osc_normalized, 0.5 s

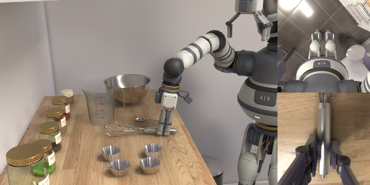R 543 -196 23, 11 -13 -99, -76 -65 0, 19. L 281 -11 326, 0 0 -100, 0 -100 0, 120. Camera 1450 475 534, -72 -62 -31, -64 76 -4

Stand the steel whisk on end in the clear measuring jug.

[0.038, 0.038, 0.563, 0.305, -0.157, -0.206, 1.00, 0.000, 0.000, 0.000, 0.000, 0.000, 0.000, -1.00]
